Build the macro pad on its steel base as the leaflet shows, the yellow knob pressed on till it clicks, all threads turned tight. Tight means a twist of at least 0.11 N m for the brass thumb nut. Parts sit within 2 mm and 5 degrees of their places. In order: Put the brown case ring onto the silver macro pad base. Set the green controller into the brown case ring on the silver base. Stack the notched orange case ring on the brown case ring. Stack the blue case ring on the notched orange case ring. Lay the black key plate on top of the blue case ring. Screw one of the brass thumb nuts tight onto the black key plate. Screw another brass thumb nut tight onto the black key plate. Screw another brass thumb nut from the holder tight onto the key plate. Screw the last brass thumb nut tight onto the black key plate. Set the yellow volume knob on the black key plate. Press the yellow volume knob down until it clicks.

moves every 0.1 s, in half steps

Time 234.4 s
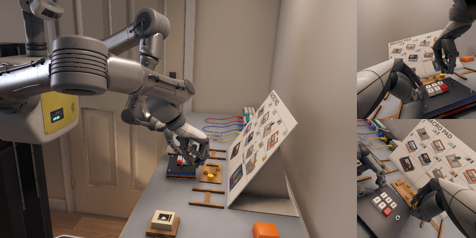C517 R515605464499600500599501515006t517539634i527562636m506560635r488547560e453519389 L509608495543579456412547499012t516466635i526438635m507437636r489456571e476499521

L494510502t496526501i500497500m500498500
L494500502
L494490502t496525501e493490499
L496488500497502503500t496521501e474486467
L499490498494504502500t498513500e459492437
L500494496494502502500t499506500e467498446
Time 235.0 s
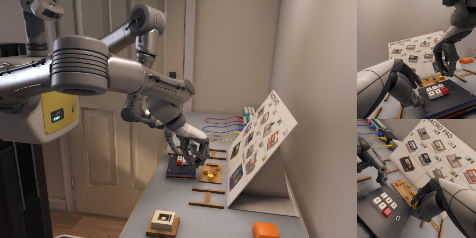C517 R515605464499600500599501515006t517539634i527562636m506560635r488547560e453519389 L509606494541579454411546500031t513483636i526435635m507435636r489456571e471495516

Lt500499500
Lt501491500
Lt503482499
Lt503483498
Rt501512496i497490496 Lt502488498
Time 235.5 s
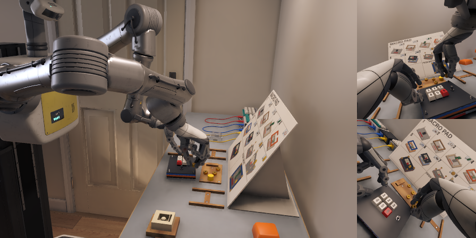C517 R515605464499600500599501515006t517539634i527562636m506560635r488547560e453519389 L509605494541579453411546499018t515469635i526435635m507435636r489456571e469495512

hold
hold
L500500504t500499500e496506491
Le490506480
hold
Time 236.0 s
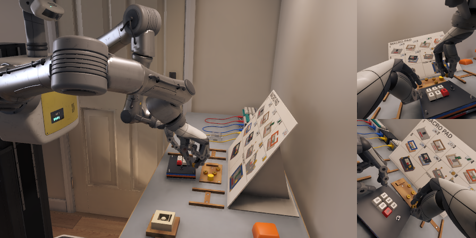C517 R515605464499600500599501515006t517539634i526563636m506560635r488547560e453519389 L509606494541579453411545499013t516464634i526435635m507435636r489456571e468496511

hold
L499500503
hold
Lt500497500i500503500m500502500
Lt500495499i499502500m500503499
Lt500499500i500501500m500502500
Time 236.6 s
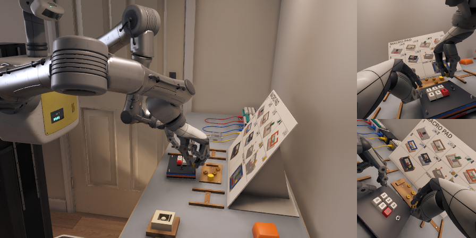C517 R515605464499600500599501515006t517539634i526563636m506560635r488547560e453519389 L509606494541579453411546499008t517461634i526437635m507437635r489456571e467496510

Rt501512496i498490497m501498499 Lt500498500i500501500m500502500
Rt501512496 Lt501492498i500504499m500504499r500500498
Rt501512496 Lt500499500i500501500m500501500r500501500
Rt501512496 Lt500503500m500498500r500500501
Rt501512496 Lt499505501
